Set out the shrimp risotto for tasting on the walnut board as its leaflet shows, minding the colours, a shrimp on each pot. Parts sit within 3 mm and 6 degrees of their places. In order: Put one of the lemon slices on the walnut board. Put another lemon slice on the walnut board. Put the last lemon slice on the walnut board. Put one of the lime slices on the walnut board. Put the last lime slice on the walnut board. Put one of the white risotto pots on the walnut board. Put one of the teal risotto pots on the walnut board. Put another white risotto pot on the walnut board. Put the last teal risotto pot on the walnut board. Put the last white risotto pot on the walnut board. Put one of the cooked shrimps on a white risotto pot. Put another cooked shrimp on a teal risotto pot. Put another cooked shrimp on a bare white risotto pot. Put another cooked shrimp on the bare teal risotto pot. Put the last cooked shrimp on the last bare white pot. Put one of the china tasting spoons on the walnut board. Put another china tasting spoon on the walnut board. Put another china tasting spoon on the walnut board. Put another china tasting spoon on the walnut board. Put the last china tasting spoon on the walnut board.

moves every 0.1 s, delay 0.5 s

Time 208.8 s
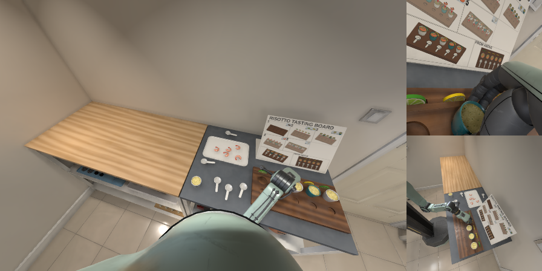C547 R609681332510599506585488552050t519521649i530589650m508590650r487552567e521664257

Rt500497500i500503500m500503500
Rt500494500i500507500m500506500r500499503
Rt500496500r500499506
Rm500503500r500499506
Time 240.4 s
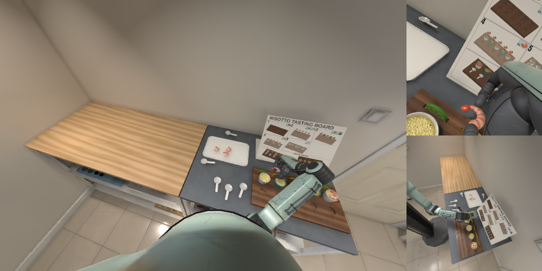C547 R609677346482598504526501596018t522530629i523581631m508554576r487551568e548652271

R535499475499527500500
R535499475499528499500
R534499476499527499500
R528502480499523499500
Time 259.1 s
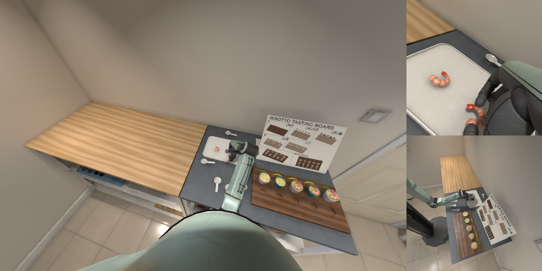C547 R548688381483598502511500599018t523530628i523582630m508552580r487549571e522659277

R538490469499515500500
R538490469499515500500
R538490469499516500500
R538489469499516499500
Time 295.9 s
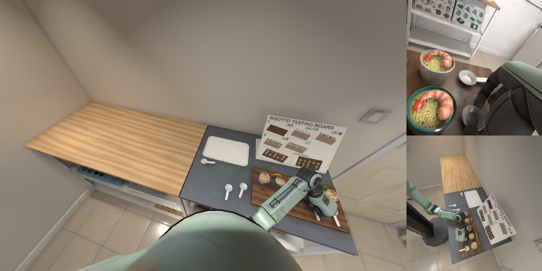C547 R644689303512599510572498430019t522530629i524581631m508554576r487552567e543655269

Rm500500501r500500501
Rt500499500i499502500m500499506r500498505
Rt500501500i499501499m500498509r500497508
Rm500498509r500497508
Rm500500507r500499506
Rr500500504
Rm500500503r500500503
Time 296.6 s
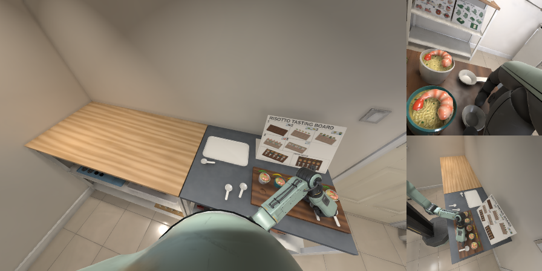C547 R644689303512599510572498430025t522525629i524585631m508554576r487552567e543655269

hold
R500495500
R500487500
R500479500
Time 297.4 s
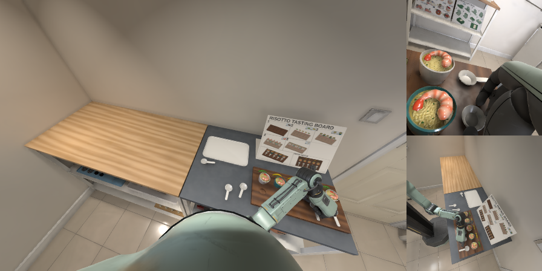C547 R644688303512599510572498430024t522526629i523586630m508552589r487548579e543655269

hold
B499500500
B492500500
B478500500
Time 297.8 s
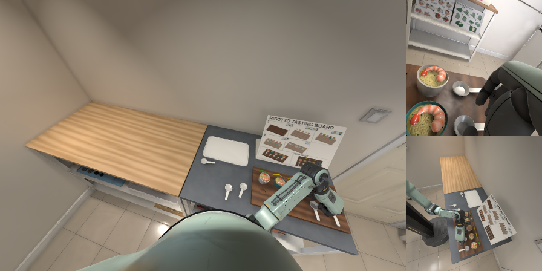C547 R644678303513599510572498430024t522526629i523586630m508552589r487548579e546654271

B465500500
B458500501
B457500501
B463500500
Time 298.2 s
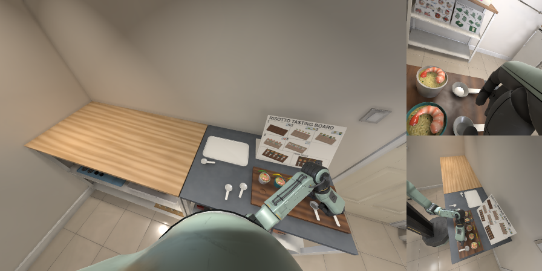C547 R644678303512599509572498430024t522526629i523586630m508552589r487548579e546654271

B475500500
R501501503500500500500 B489500500
hold
R500501503
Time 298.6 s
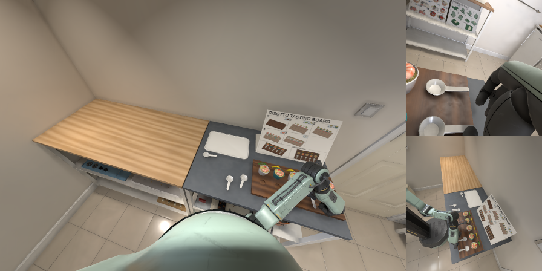C547 R644678303512599510572498430024t522526629i523586630m508552589r487548579e547654274

hold
hold
hold
hold
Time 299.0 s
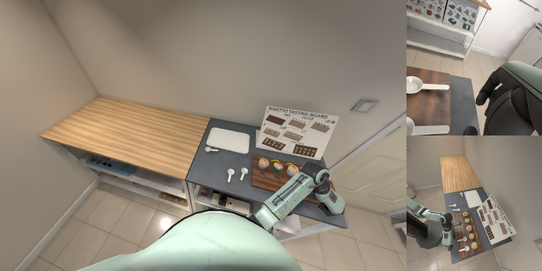C547 R644677303513599510572498430024t522526629i523586630m508552589r487548579e546654271

hold
R485501507500497500500t500498500i499502500
R469502513500493500500t500497500i499503500
R457503518500491500500
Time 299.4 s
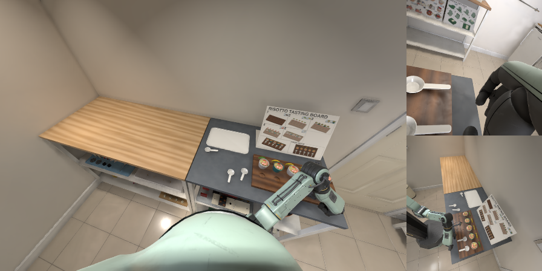C547 R644678303513599510572498430024t522526629i523586630m508552589r487548579e546654271

R452503521500490500500i500502500
R451505521500489500500
R451505521500489500500
R451504522500489501500
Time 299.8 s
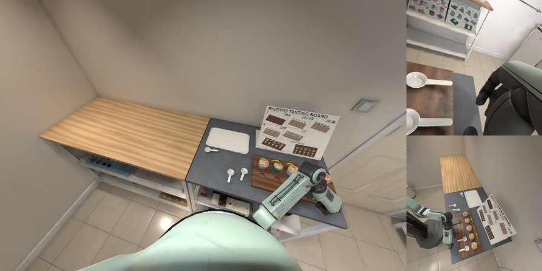C547 R639678305512599510574498433025t522525629i522587630m508552589r487548580e543655270

R450504522500489501500
R450504522501489501500
R451505521501490501500
R451505521500490501500
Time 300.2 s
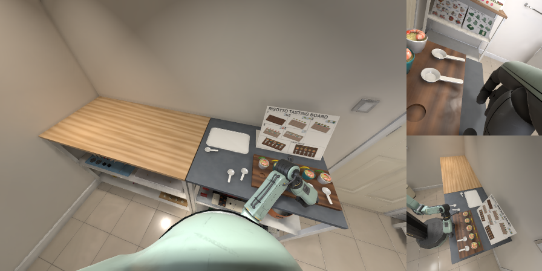C547 R619679314512599512583497445028t522523629i522589630m508552589r487548580e530660267

R451504522500489501500
R451504522501489501500
R450504522501489501500
R450504522500489501500
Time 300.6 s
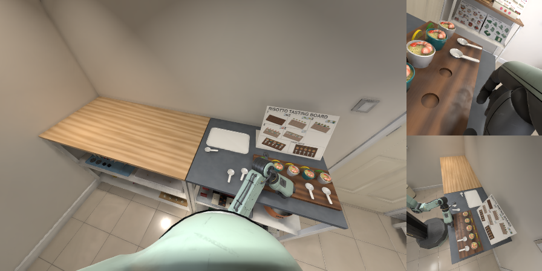C547 R597681324509599514591497459028t522523629i522590630m508552589r487548580e519664262

R451504522500489501500
R451504522501489501500
R452505522501489501500
R461507518500491501500
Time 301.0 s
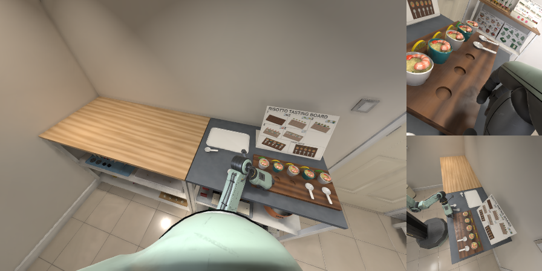C547 R574683334507599516597497474028t522523629i522590630m508552589r487548580e511666257

R471508513500493501500
R485505507
R496502502
hold
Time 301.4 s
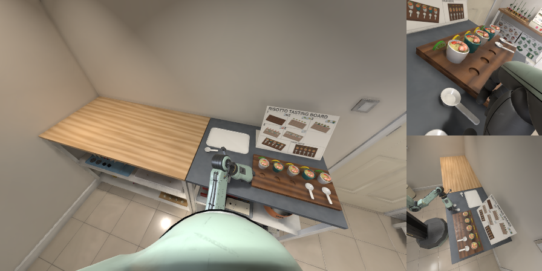C547 R552684343505598517599496491028t522523629i522590630m508552589r487548580e507666255

hold
R505502508500497501500
R508505515500495501500
R507508511500496500500
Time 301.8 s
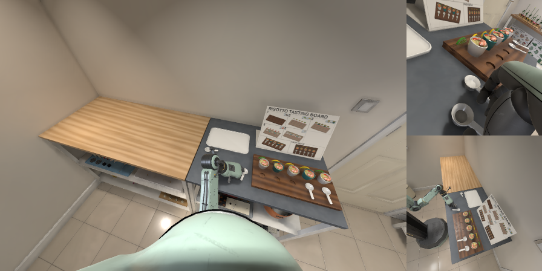C547 R542687348504598517600496499028t522523629i522590630m508552589r487548580e505666255

R502510504
R500509500
R500507499
R500504500
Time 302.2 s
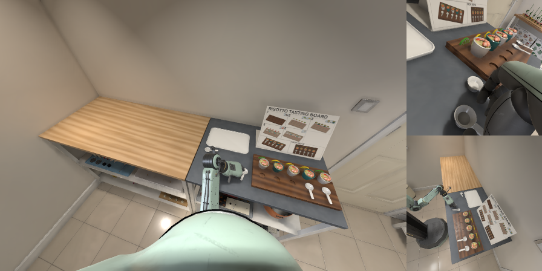C547 R543688350502599517600498502028t522523629i522590630m508552589r487548580e505666256

hold
R500500500
hold
hold
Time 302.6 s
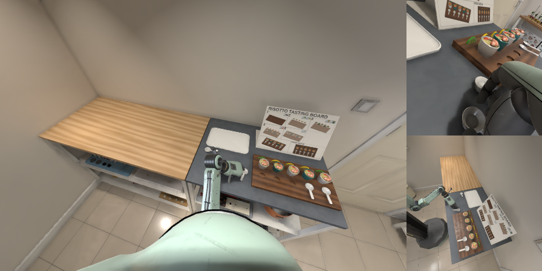C547 R544692352502599517600498504028t522523629i522590630m508552589r487548580e506666257

hold
Rt500504500i500497500
Rt500505500i500495500
Rt500505500
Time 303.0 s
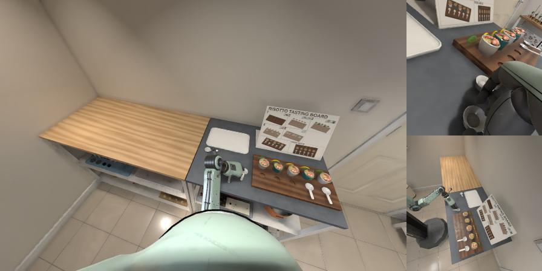C547 R544692352502599517600498504028t522523629i522590630m508552589r487548580e505666256

Rt500504500i500495500
Ri501495500
Rt500502500i501495500
Rt500499499i500499499
Rt500501499i500498499m500500498r500500498
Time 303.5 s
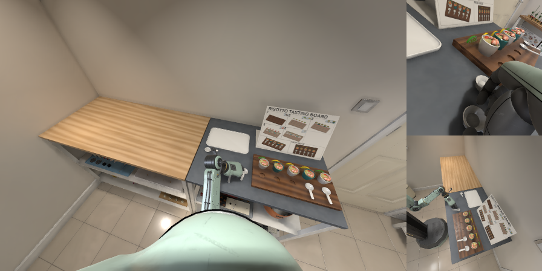C547 R544692352502598517600498504024t522526629i522587630m508552589r487548580e505666256

R500497500m500500497r500500497
R500489500t500503499i500496499m500500497r500500497
R507482499501500500500t501503499i501495499m500500497r500501497
R518478496t501504499m500500497r500501497
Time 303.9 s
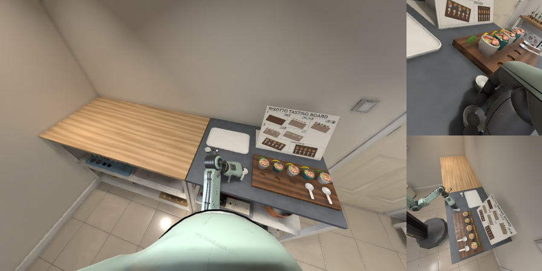C547 R544692352502598517600498504018t522529629i523582630m508552589r487548580e505666256

R531481493502500499500t500505498i501494498m500500496r500500497
R542490491503500499500t500504498m500500496r500500497
R547497490503499499500t500505498m500500496r500501497
R549498489503499498500t500506498i501493498m500500496r500501497
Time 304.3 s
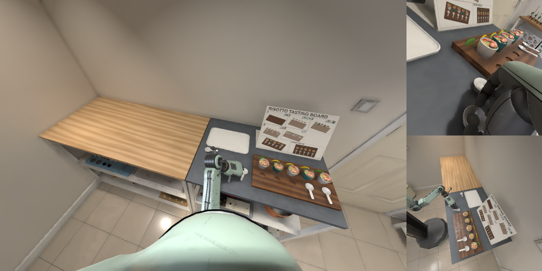C547 R545689352502598517600498504018t522530629i523582630m508552586r487548577e506666256

R549499489504500498500t500507498i501492497m500500496r500501497
R549499489504500498500t500508497i501491496m500501497r500501497
R549499490503499498500i502490496
R549499490503499498500t501510496i502489496m500502499
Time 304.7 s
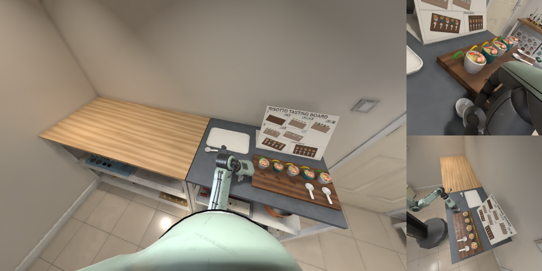C547 R557683349502598520600497504018t522530629i523581630m508552582r487549573e508666257

R549500489504500498500m500501499
R549499489504500498500t501511496i502488496r500501499
R549499489504500498500
R549500489503500498500
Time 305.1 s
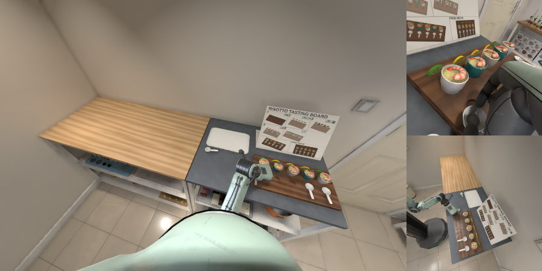C547 R579682345503597525600496506018t522530629i523581631m508552577r487551569e511666256

R549500490503500498500
R548499490503500498500
R540502491503500498500
R527507494
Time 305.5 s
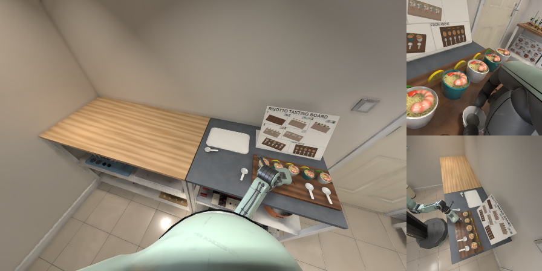C547 R601682340504595530600494507018t522530629i523581631m508554576r487551568e517665257

R515507497501500499500
R505504500501500499500
R500501501t501509496i501490495
Rt501506498i501493497m500500499
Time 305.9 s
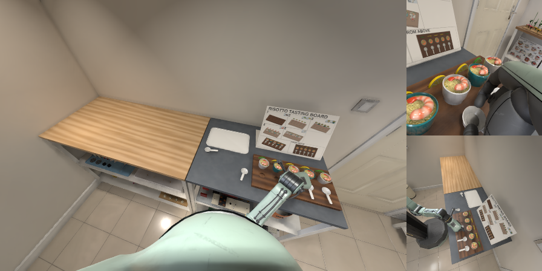C547 R625681335505594535599491507018t522530629i524581631m508554576r487552567e527663260

Rt501505498i501494497
R500502500501500499500i501494497
R499506500502500499500
R499508499503500500500t500505498
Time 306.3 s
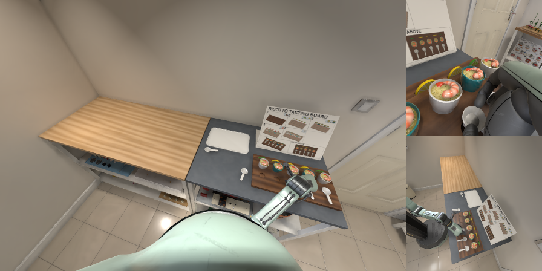C547 R631684334506593537599490508018t522530629i524581631m508554576r487552567e531662260

R500507500
R500505499
R499503498
R500501498497500500500
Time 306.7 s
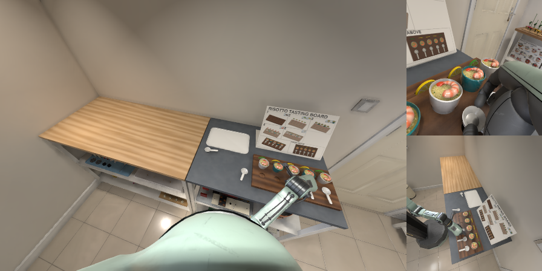C547 R631684334507592537599489507018t523530629i523581631m508554575r487552567e530662260

R500500499491500502500
R500500501488500504500
R501502503487500504500
R501502504489500503500
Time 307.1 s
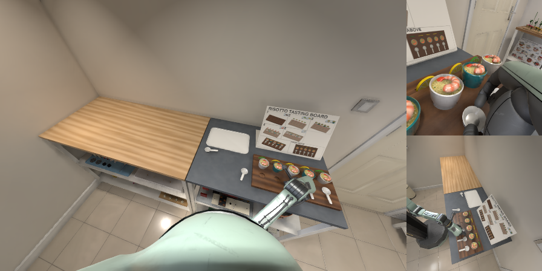C547 R631687334507592540599489507018t522530630i523581631m508554575r487552567e528663259

R501501503493500502500
R500501502m500500501
R500501500501500500500
hold
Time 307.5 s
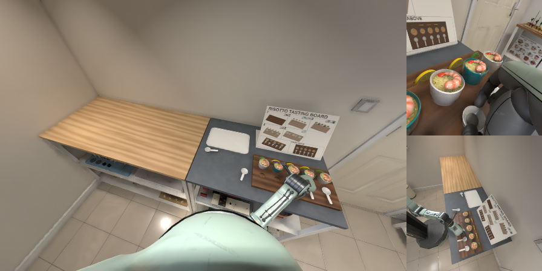C547 R631688334504596527599494508019t523530629i523581631m508554575r487552567e531661262

Rt500506497i501492497
Rt500505498i501493498
hold
R500501500i501494497
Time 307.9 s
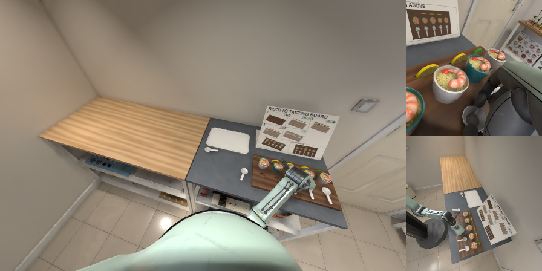C547 R631688334501598519600497509018t522530629i523581631m508554576r487552567e535659266

Rt500502499i500497499
Rt499500500i500500499
Rt500499500i500501500
hold
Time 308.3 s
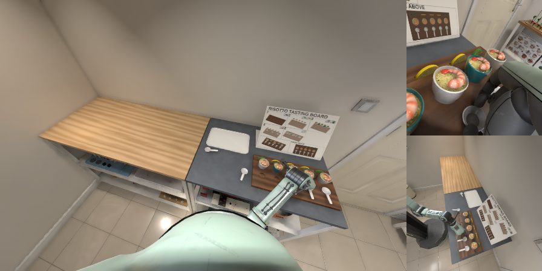C547 R631689334501598520600497508018t523530629i523581631m508554576r487552567e535659266

Rt500498500i500501500
Rt500498500i500502500
Rt500496500i499504500
Rt500498500m500500501r500500501
Rm500499506r500498505
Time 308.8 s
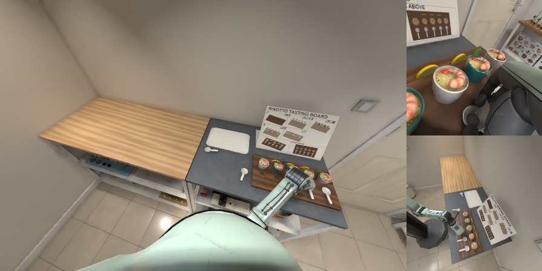C547 R631689334501598520600497508019t522530629i523582631m508554576r487552567e535659266

Rm500498509r500499506
Rm500498509r500499506
Rm500500507r500499506
Rr500498505
Rm500501503r500498504
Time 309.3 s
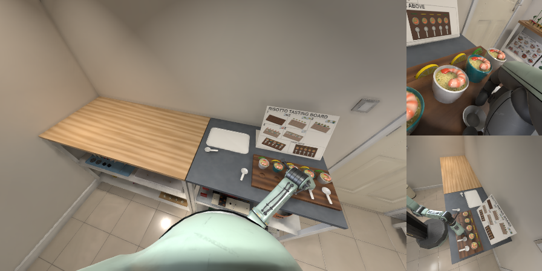C547 R631689334501598520600497508025t522526629i522586631m508554577r487552568e535659266

hold
R495496499500499500500t500497500i500503500r500500502
R486489498500497500500r500500501
R472488498500495500500
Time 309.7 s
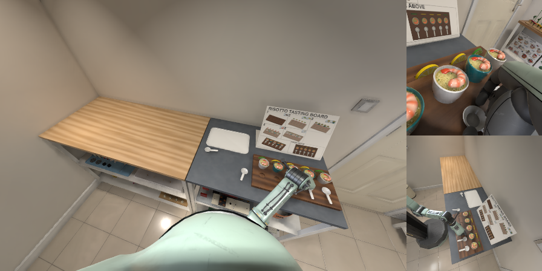C547 R631689334501598520600497508024t522526629i522586631m508552587r487550576e535659266

R458494497500492500500
R450498500500490500500
R448500504500490500500
R448501507500489501500
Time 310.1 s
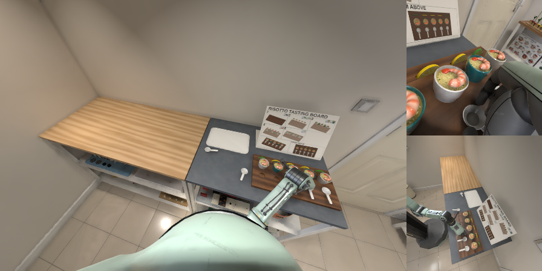C547 R629687334501598520599497510026t522525629i522588631m508553589r487548580e534660265

R448501509499489501500
R449501510499489501500
R449501511500488501500
R449501514500488501500
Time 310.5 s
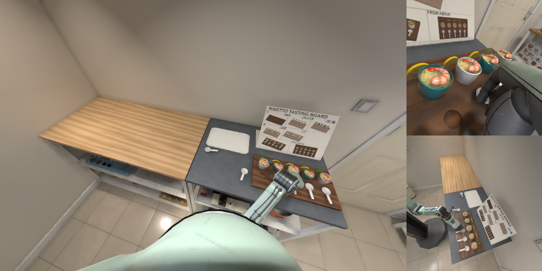C547 R613685333500598520598496520029t522523629i522589631m508553589r487548580e524663260

R450500517500488501500
R452500519500488501500
R453501522500488501500
R454501525500488501500
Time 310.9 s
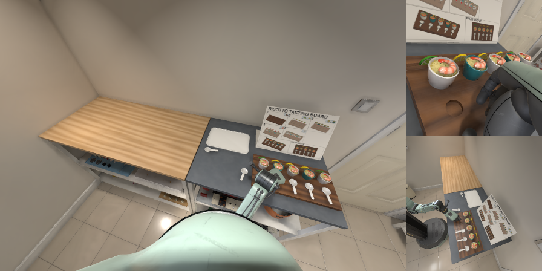C547 R588685337497598519593496537029t522523629i522589631m508553589r487548580e513666252

R455501528500488501500
R456501530500489501500
R457501532500489501500
R459500534500488501500
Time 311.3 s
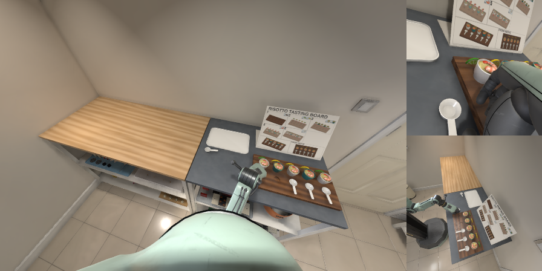C547 R566685345494598517585496553029t522523629i522589631m508553589r487548580e507667248

R461500535500488501500
R461500537500489501500
R461500537500489501500
R462500538500489501500
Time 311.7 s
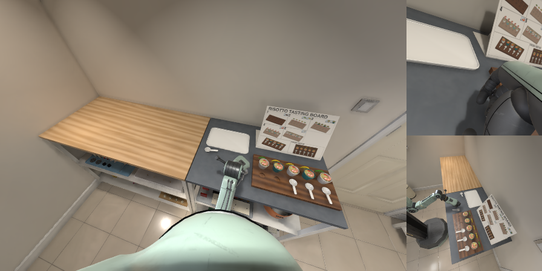C547 R546685357491598515574496567029t522523629i522589631m508553589r487548580e507667250

R464500539500489501500
R470501536501490500500
R479504530501493500500
R488505520501496501500
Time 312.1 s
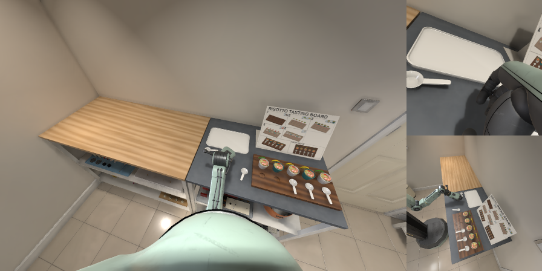C547 R528685372488599513562497579029t522523629i522589631m508553589r487548580e507665259

R496502509
hold
hold
R500500500500500500500
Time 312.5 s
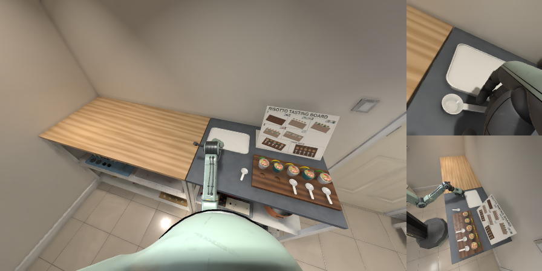C547 R514686388487599510549498587029t522523629i522589631m508553589r487548580e506662272

hold
hold
R493502509
R488505516
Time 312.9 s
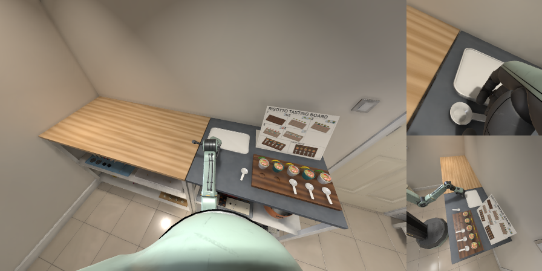C547 R512687392486598510547497588029t522523629i522589631m508553589r487548580e506661276

R492508511
R498510504
R500510500
R500507499
R500504499
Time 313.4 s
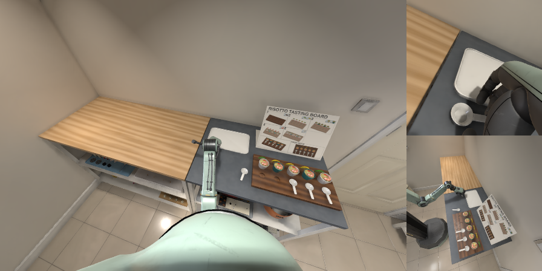C547 R511687394486598510547498588029t522523629i522589631m508553589r487548580e505661278

hold
hold
hold
hold
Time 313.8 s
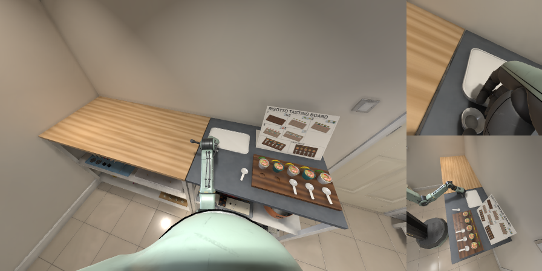C547 R509691396486598510547498588029t522523629i522589631m508553589r487548580e505660279

hold
Rt500503500i500496500
Rt500504500i500495500
Rt500505500i501495500
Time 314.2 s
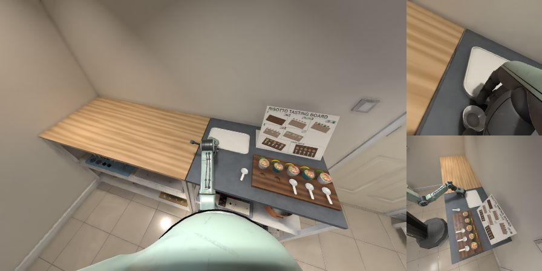C547 R509692396486598510547498588029t522523629i522589631m508553589r487548580e505660278

Rt500504500i501495500
Rt500503500i501495500
Rt500503500i500495500
Rt500500499i500498499
Rt500502498i500497498m500500498r500500498
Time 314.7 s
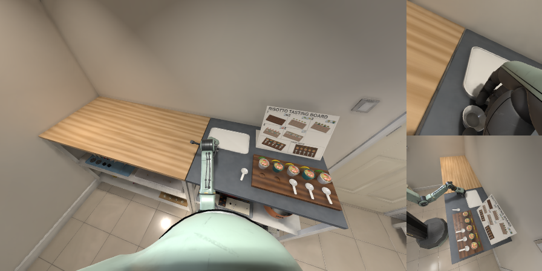C547 R509692396486598510547498588025t522525629i522586631m508553589r487548580e505660278

R500497500t500503499i501496499m500500496r500500497
R500489500t500504499r500500497
R508484493500504500500t500504499i501495499m500500496r500500497
R520484480500510501500t500505498i501493497m500500496r500500497
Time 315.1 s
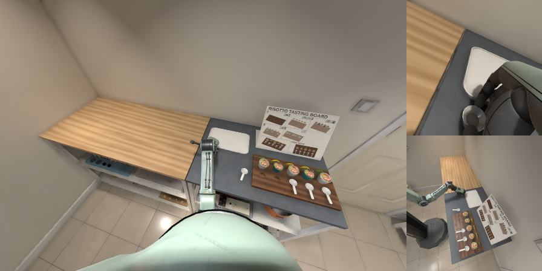C547 R509692396486598510547497588019t522529629i523581631m508553589r487548580e505660279

R530489470501516502500t500505498i501492497m500500496r500500497
R536495466501519503500t500506498m500500496r500500497
R539498465501520502500i501491497m500500496r500501497
R540499466501521502500t500507497i501490496r500501497
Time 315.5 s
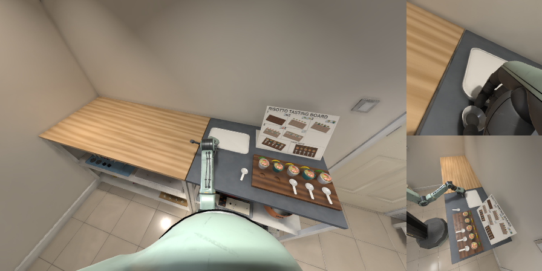C547 R509690396486598510547498588018t522530629i523581631m508553586r487548577e505660279

R541499468501521502500t500508497
R542498469501521502500i502489496m500501499r500501498
R543498470501521501500t500509496i502489495
R544499471501521501500t501510496i502488495m500501499r500501498
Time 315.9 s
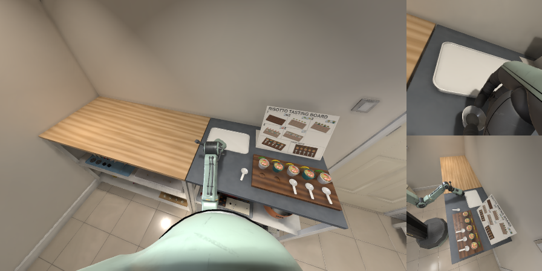C547 R521685385485598515565498576018t522530629i523581631m508553581r487548573e506663271

R544499473501521501500
R545498475501521501500
R546498476501521501500m500500498r500501499
R547498477502521500500
